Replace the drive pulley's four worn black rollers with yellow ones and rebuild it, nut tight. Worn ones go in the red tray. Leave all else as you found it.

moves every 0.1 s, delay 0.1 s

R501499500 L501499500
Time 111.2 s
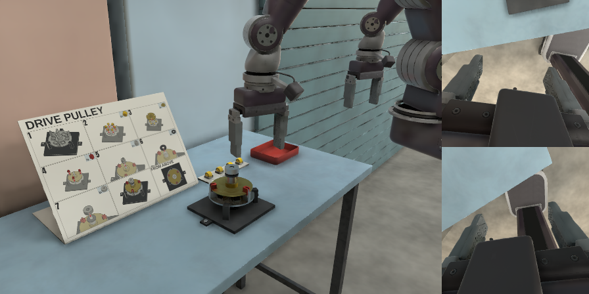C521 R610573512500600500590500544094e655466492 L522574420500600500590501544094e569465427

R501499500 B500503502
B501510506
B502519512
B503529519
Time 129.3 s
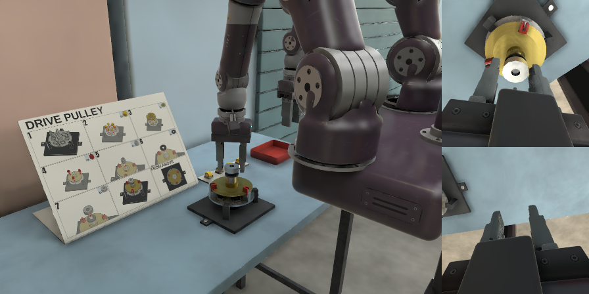C521 R556585501500600500568500573040e580467475 L509602457500600500596500473046e522482428

Re500500499 L501499499501557500500e499498503
L501499499500558500500
L501500499500557500500
L500500499501552500460
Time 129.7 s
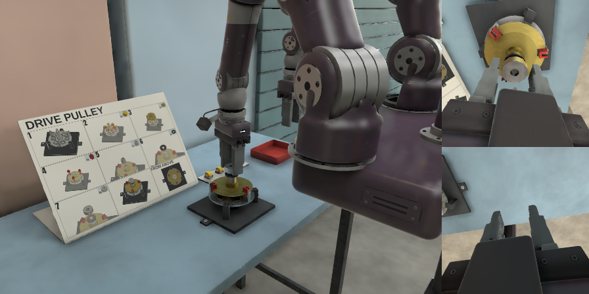C521 R556585501500600500568500573040e580467475 L509602457500600500529499404046e522482429

L500499499501532500460
L500499498500511500463
hold
L500499498500496500500
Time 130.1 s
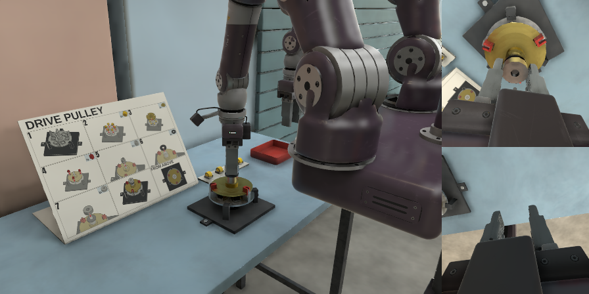C521 R556585501500600500568500573040e580467475 L509602458500600500500500400037e522482429

L500499498500475500500
L500498498500453500500
L500498498499444500500
L500498498499442500500
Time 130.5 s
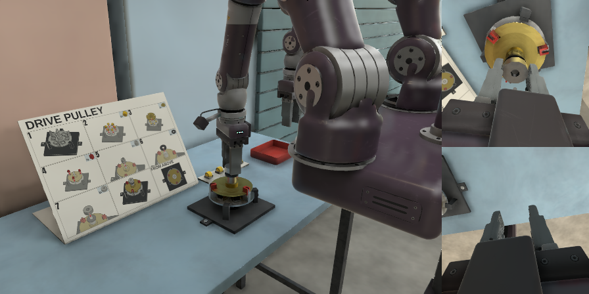C521 R556585501500600500568500573040e580467475 L509602457500600500556500417037e522482429

L500498499499443500500
L500498499499443500500
L500498499499442500500
L500498499499443500500
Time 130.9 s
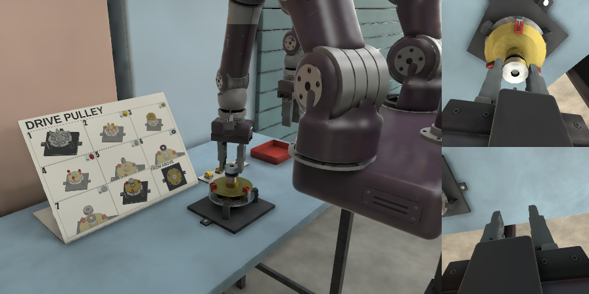C521 R556585501500600500568500573040e580467475 L509602457500600500598500481037e522482429

L500497499500443500500
L500497499500443500500
L499497499500443500500
L499497499500443500500
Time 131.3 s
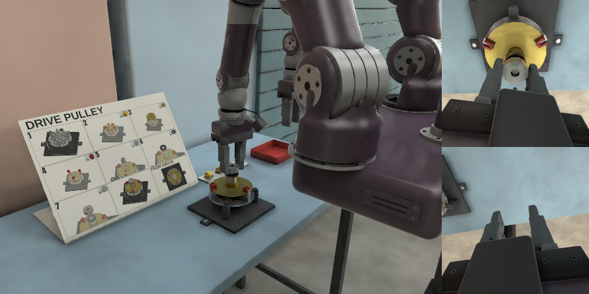C521 R556585501500600500568500573040e580467475 L509602457500600500569500572037e522482429

L499497499499442501500
L499497498499442501500
L499497498500443501500
L499497498500443501500
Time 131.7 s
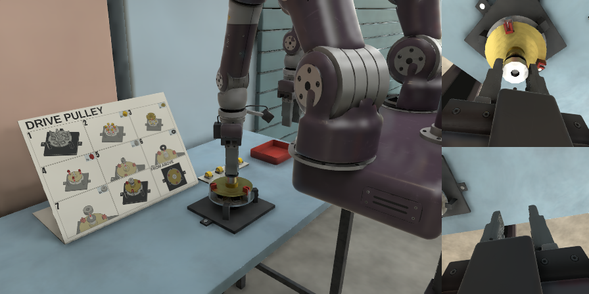C521 R556585501500600500568500573040e580467475 L509602458500600500499500600037e522482429

L499496498499442500500
L499496498499442500500
L499496498499443501500
L499496498499443501500
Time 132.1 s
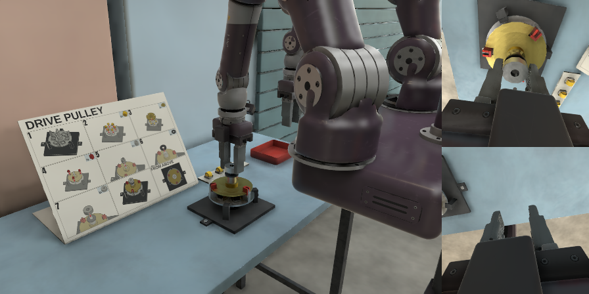C521 R556585501500600500568500573040e580467475 L509602458501600500422500562037e522482429

L499496497499443500500
L499496497500447500500
L500496497499467500500
L500496497499490500500
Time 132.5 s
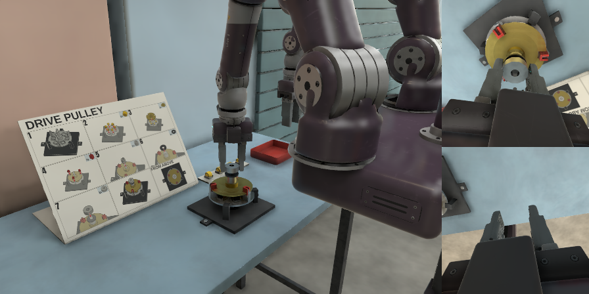C521 R556585501500600500568500573040e580467475 L509602458500600500401500483037e522482429

hold
L500496497500500500500
hold
L500496497500500500510
L500496497500501500509
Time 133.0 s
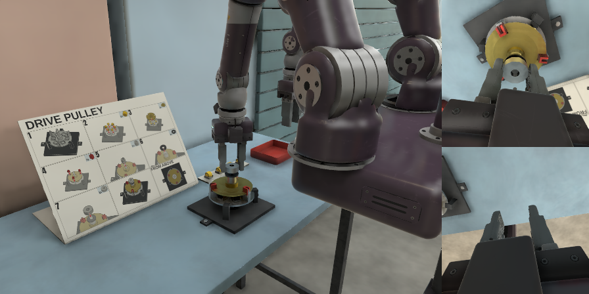C521 R556585501500600500568500573040e580467475 L509601458500600500402500481047e522481429

L500498498500505500500
L500500499500525500500
L500500500500547500500
L500499500500556500500
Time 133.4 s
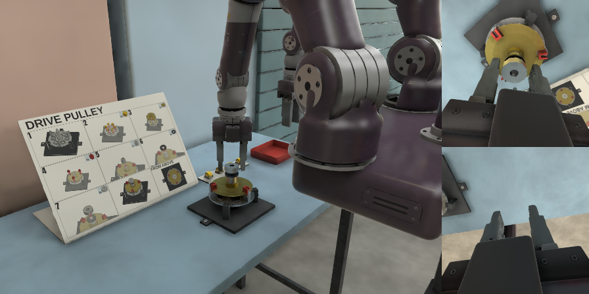C521 R556585501500600500568500573040e580467475 L509601457500600500402500520046e522481429

L501499499500557500500
L501500498500557500500
L501500498501558499500
L500499499501557499500
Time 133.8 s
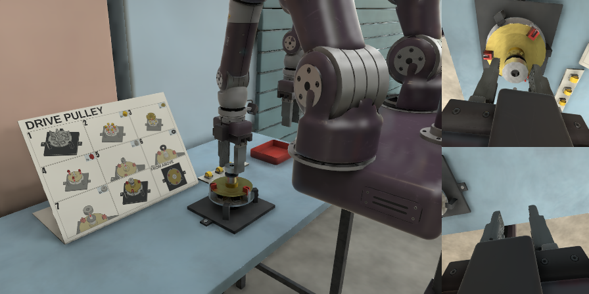C521 R556585501500600500568500573040e580467475 L509601457500600500453500588046e522482429

L500499499500558500500
L500500499500557500500
L501500499500556500500
L501499499500557500500
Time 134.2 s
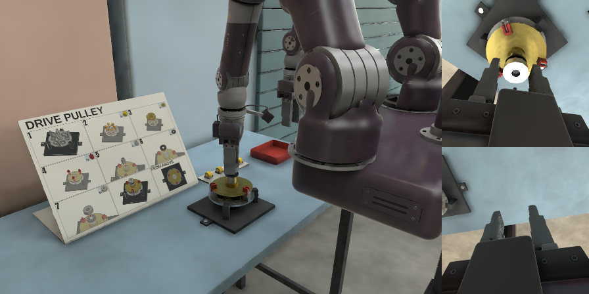C521 R556585501500600500568500573040e580467475 L509601457500600500528500596046e522482428

L500499499500557499500
L500499499500557499500
L500500500501557500500
L500500500501558500500
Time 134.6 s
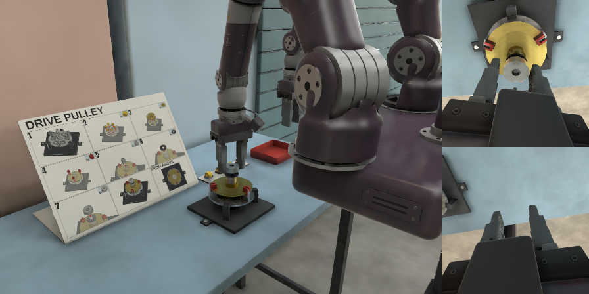C521 R556585501500600500568500573040e580467475 L509601457500600500592500538046e522482429

L500499499500557500500
L501499499500557500500
L501499499501557500500
L500500499501557500500
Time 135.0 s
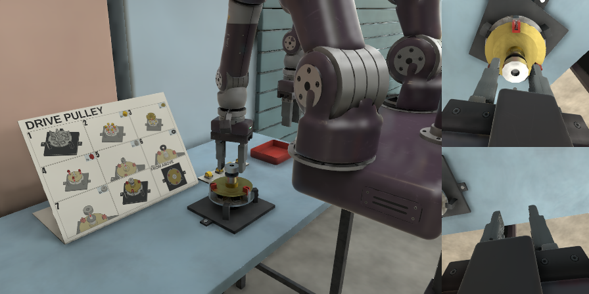C521 R556585501500600500568500573040e580467475 L509601457500600500582500443046e522482428

L500500499500557500500
L500500499500557500500
L501499499501553500460
L501499498500533500460
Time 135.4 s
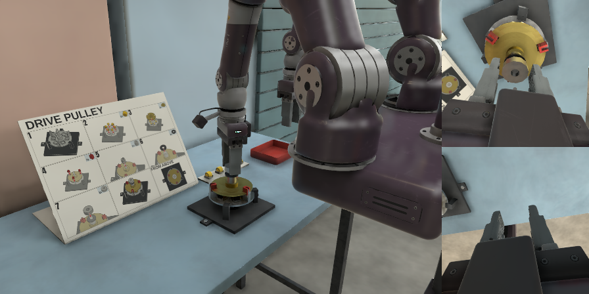C521 R556585501500600500568500573040e580467475 L509602457500600500520500402046e522482429

L500499498500511500462
hold
L501499498500496500500
L501499498500475500500
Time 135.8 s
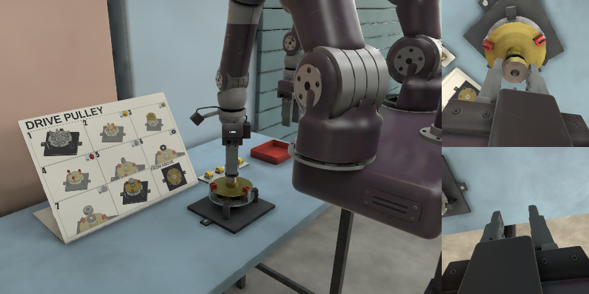C521 R556585501500600500568500573040e580467475 L509602458500600500503500400037e522482428

L501499498500453500500
L500499498499444500500
L500499498499442500500
L500498499499444500500
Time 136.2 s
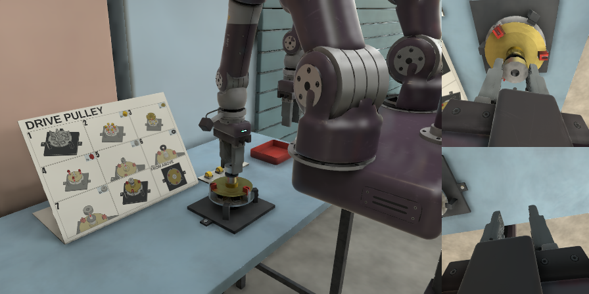C521 R556585501500600500568500573040e580467475 L509602457500600500566500425037e522482428

L500498499499444500500
L500498499499442500500
L500498499500442500500
L500498499500442500500
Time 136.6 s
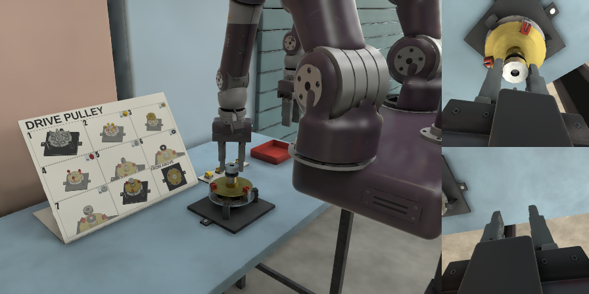C521 R556585501500600500568500573040e580467475 L509601457500600500599500514037e523482428

L500498499500443500500
L499498499500443500500
L499497499499443500500
L499497499499443500500
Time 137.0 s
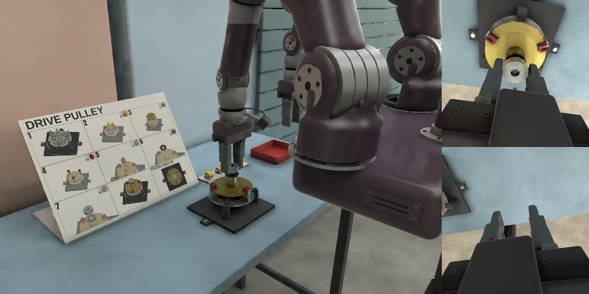C521 R556585501500600500568500573040e580467475 L509601457501600500552500585037e522482428

L499497499500442501500
L499497498500443501500
L499497498499443501500
L499497498499443501500
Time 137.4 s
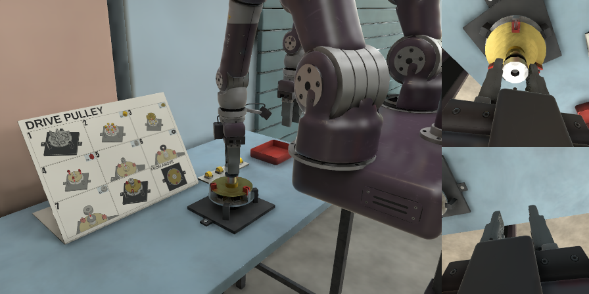C521 R556585501500600500568500573040e580467475 L509601458500600500467500594037e523482428

L499497498499442500500
L499497498499442500500
L499496497499443500500
L499497498499443501500
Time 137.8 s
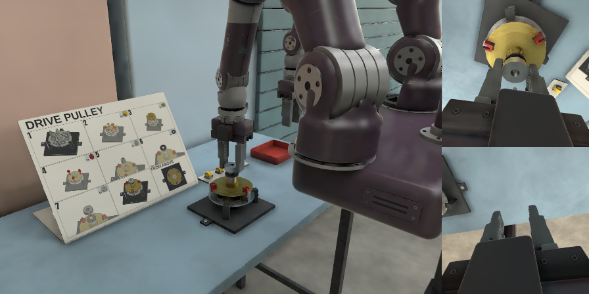C521 R556585501500600500568500573040e580467475 L509601458501600500406501533037e522481428

L499499498499447501500
L500499498500466500500
hold
hold
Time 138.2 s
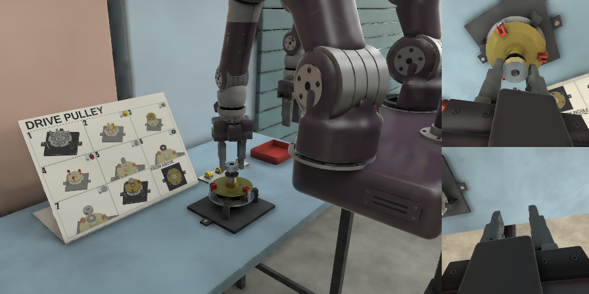C521 R556585501500600500568500573040e580467475 L509600458501600500402501482037e522481428

hold
L500492498
L500485498
L500481498
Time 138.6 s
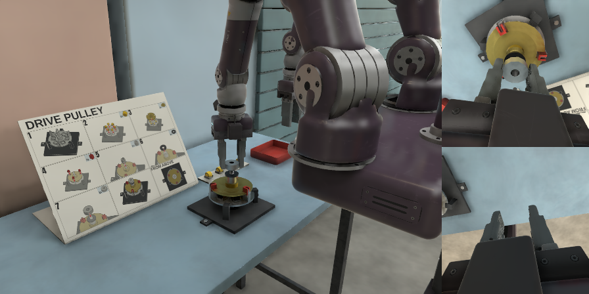C521 R556585501500600500568500573040e580467475 L509598457501600500402501482037e523479426

L499481498
L495483495500503500500
L488488490500507500500
L475500482500513500500
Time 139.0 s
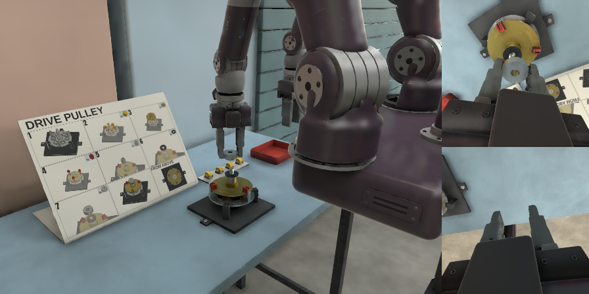C521 R556585501500600500568500573040e580467475 L506591455501600500401501487037e523475422

L464510475500518500500
L457515471500521501500
L454517468500523501500
L453518467500524501500
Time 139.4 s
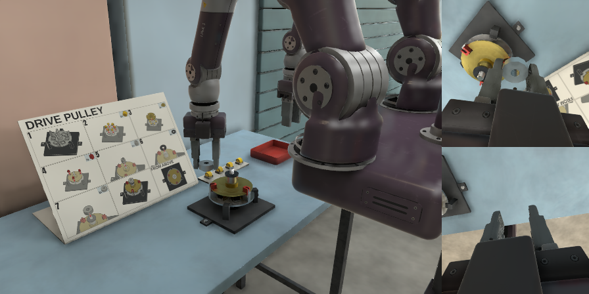C521 R556585501500600500568500573040e580467475 L488597443501600500402501519037e510479417

L453518467500524501500
Re500500499 L454519468500524501500e464517487
L455521469500525501500
L460529472500523501500
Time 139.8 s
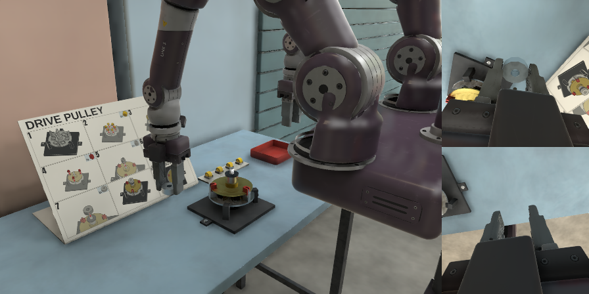C521 R556585501500600500568500573040e580467475 L467606429502600500416501554037e494487411

L467538476500519502500
L479543484500511502500
L490541492
L497531497
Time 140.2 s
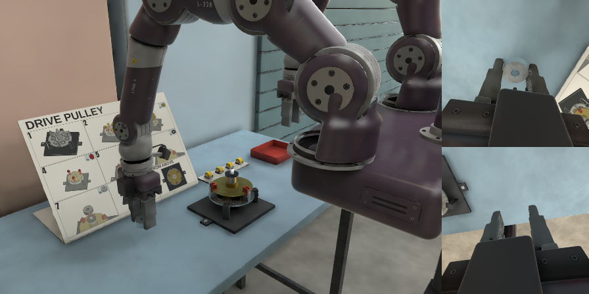C521 R555585501500600500568500573040e580467475 L457624422501600500427501568037e483503409

L500518499
L501508500
hold
hold
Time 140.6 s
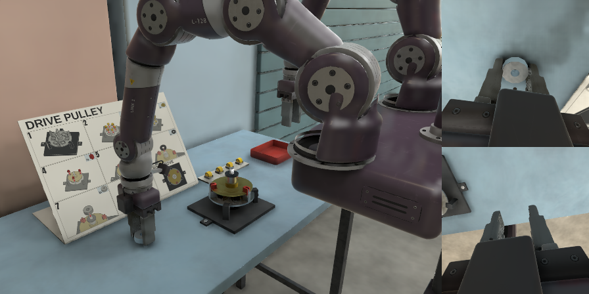C521 R556585501500600500568500573040e580467475 L457629421500600500427500568037e482508409

hold
L501500500500500500513
hold
hold
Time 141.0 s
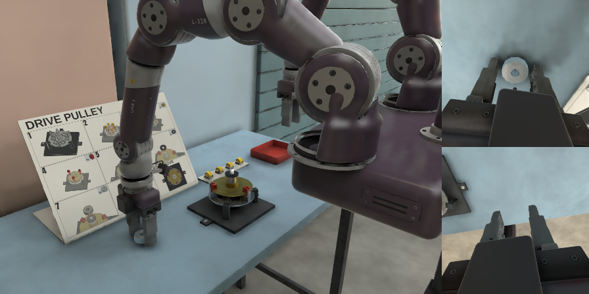C521 R555585501500600500568500573040e580467475 L457629421500600500427500568050e482508409

hold
hold
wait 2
L501486500
L502472500
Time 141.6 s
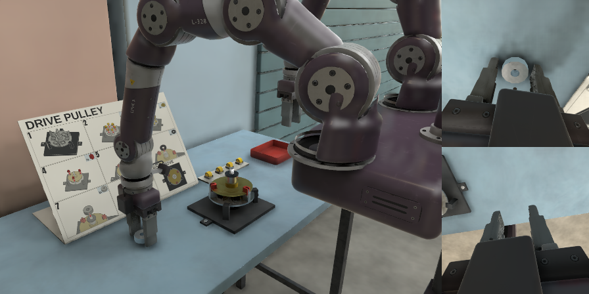C521 R555585501500600500568500573040e580467475 L457629421500600500427500568050e482508409

L508460504500502500500
L516454510500506500500
L527460518500521499500
L537470524500537499500
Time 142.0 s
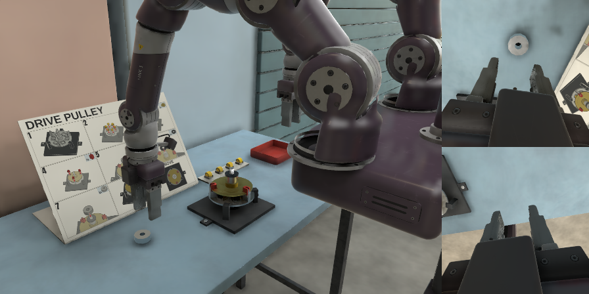C521 R556585501500600500568499573040e580467475 L463609426499600500438499578050e491490410

L544478528499542499500
L546483529500540499500
L547484530500540499500
L547484530500540499500
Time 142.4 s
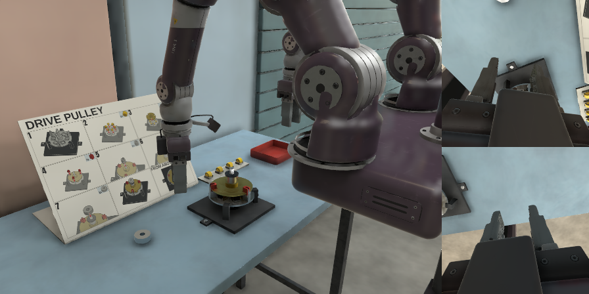C521 R556585501500600500568500573040e580467475 L480602438499600500488500599050e502483415

L547485529500540499500
L546485529500539499500
L541487526500535498500
L535491522500530498500
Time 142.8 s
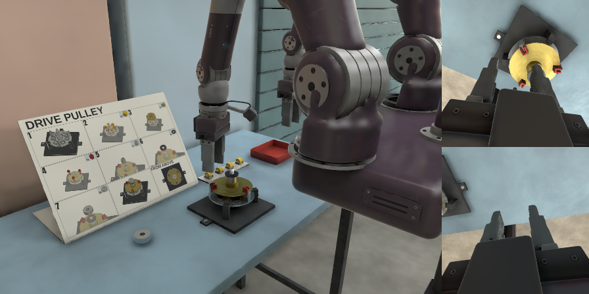C521 R556585501500600500568500573040e580467475 L500595451499600499545501589050e517478422

L525503515501521499500
L515515508501512499500
L507519503
L502519500
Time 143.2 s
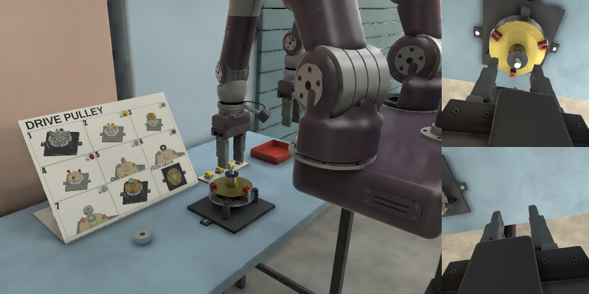C521 R556585501500600500568500573040e580467475 L509598457500600500568501574050e523479427

L501516499
L501510499
L501505499
hold
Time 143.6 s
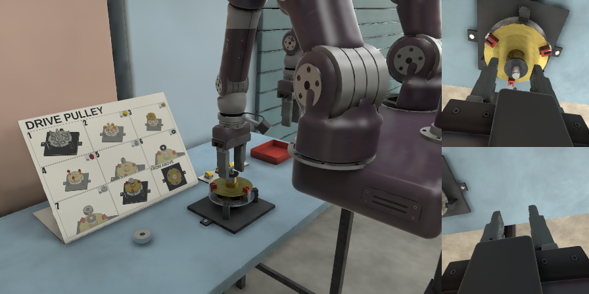C521 R556585501500600500568500573040e580467475 L509605457500600500568500574050e522484430

hold
hold
L500499499500500500460
L500499499500500500460
L500500499500500500460
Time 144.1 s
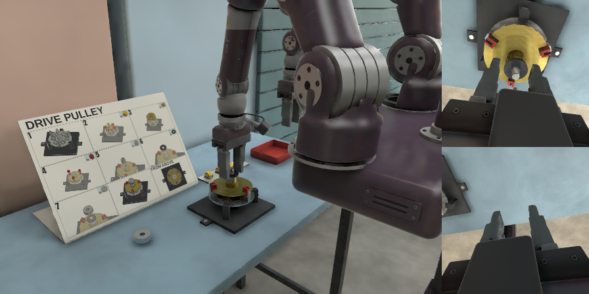C521 R556585501500600500568500573040e580467475 L509605457500600500568500574035e522484430

L500500499500500500490
L500500499500500500490
L500500499500500500490
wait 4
L500490499
L500479499
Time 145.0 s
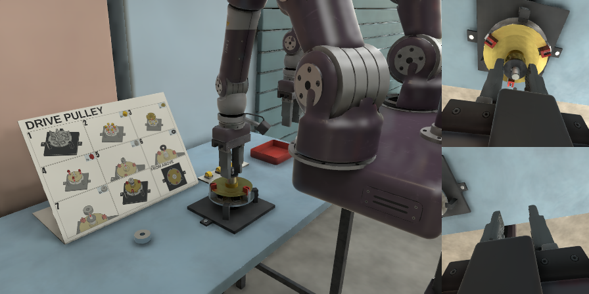C521 R556585501500600500568500573040e580467475 L509605457500600500568500574035e522485431

L501474499
L500474498
L494480495
L486487492
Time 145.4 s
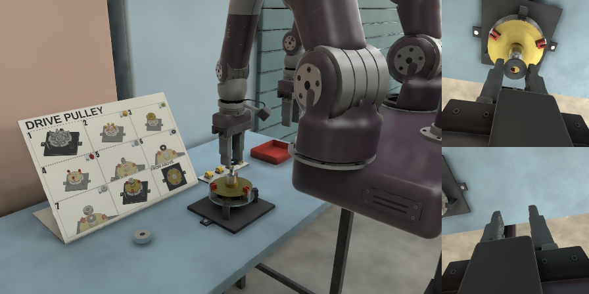C521 R556585501500600500568500573040e580467475 L509595457500600500568500574035e524477425

L474499485
L463510478
L456515474
L452517472
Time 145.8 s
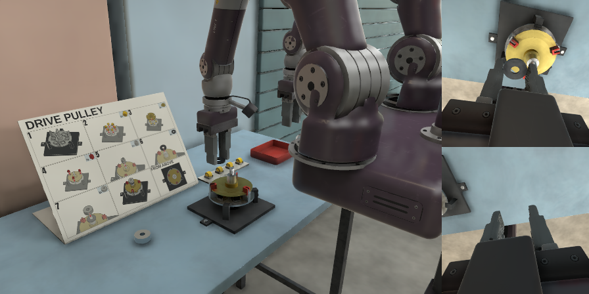C521 R556585501500600500568500573040e580467475 L498594451501600500568499574035e517477421

L452519471
L454522472
L460531476
L467541480
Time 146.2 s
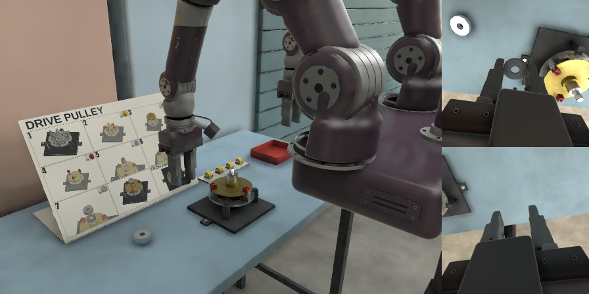C521 R556585501500600500568500573040e580467475 L475605438501600500568499574035e498488416

L479548487
L490550493
L497538497
L500523499
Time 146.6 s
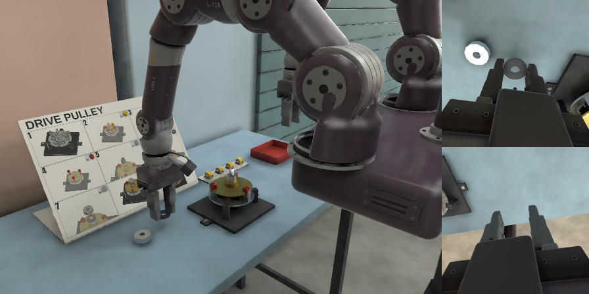C521 R555585501500600500568500573040e580467475 L467625433501600499568500574035e489505418

L502512500
L502506500
hold
hold
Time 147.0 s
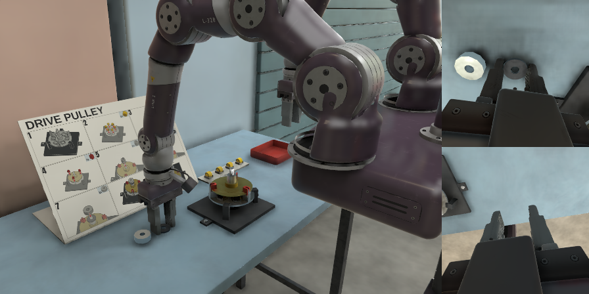C521 R556585501500600500568500573040e580467475 L467630433500600499568500574035e488508418

L500500499501500500514
hold
hold
hold
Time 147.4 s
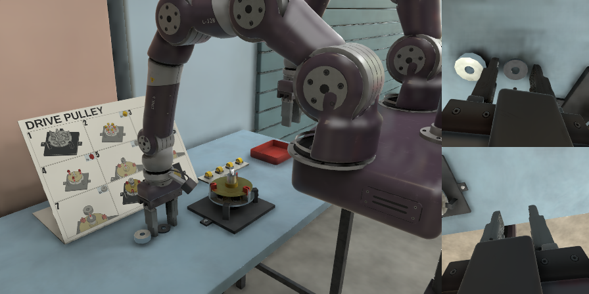C521 R556585501500600500568500573040e580467475 L467631433500600500568500574048e488508418

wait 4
L502500500
hold
hold
L502484499
L502468500
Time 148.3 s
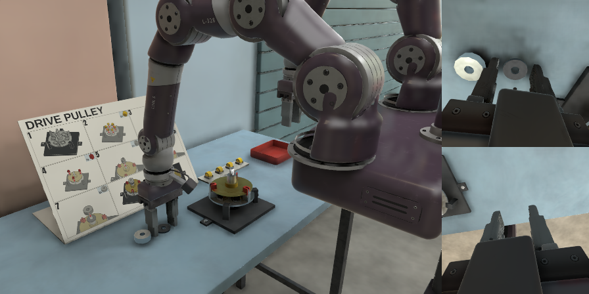C521 R555585501500600500568500573040e580467475 L467630433500600500568500574049e489506418

L504455502
L510449505
L522453512
L534462519499501499495
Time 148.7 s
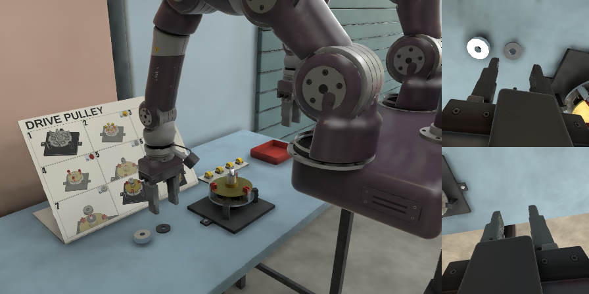C521 R556585501500600500568500573040e580467475 L469613434500600501568500574049e494493416

L543472524
L548480527500500499490
L549483527
L548484526
